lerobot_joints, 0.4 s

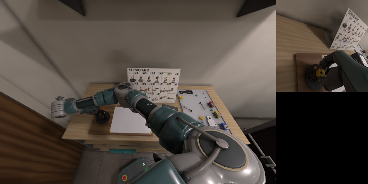R joints 70 -4 -92 68 48 -111 140, 542 83 121, 1 0 -100, 35 -94 0, 15, tips 10 33 123, 25 61 125, 4 64 126, -10 43 56, -22 42 51. Torso joints 786. Base. Head -29 50. Camera 124 -38 702, 56 -31 -77, -49 -87 0
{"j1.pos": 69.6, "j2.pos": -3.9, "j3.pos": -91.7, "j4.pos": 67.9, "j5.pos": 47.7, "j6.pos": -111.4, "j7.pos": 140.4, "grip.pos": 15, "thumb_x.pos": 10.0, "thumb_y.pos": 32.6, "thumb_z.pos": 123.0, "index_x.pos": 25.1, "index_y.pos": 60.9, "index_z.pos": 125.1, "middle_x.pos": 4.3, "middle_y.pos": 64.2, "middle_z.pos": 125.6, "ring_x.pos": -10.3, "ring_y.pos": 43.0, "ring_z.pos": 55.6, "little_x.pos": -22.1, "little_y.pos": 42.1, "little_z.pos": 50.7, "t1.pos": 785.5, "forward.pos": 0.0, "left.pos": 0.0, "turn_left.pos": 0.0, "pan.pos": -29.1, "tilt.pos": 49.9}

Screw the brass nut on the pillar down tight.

{"j1.pos": 69.6, "j2.pos": -3.8, "j3.pos": -91.6, "j4.pos": 68.1, "j5.pos": 47.8, "j6.pos": -111.5, "j7.pos": 140.5, "grip.pos": 19, "thumb_x.pos": 8.6, "thumb_y.pos": 30.1, "thumb_z.pos": 123.1, "index_x.pos": 24.9, "index_y.pos": 62.2, "index_z.pos": 125.3, "middle_x.pos": 7.6, "middle_y.pos": 67.2, "middle_z.pos": 126.1, "ring_x.pos": -9.9, "ring_y.pos": 41.6, "ring_z.pos": 55.8, "little_x.pos": -21.5, "little_y.pos": 41.3, "little_z.pos": 51.0, "t1.pos": 785.6, "forward.pos": -0.2, "left.pos": 0.0, "turn_left.pos": 0.0, "pan.pos": -29.0, "tilt.pos": 50.0}
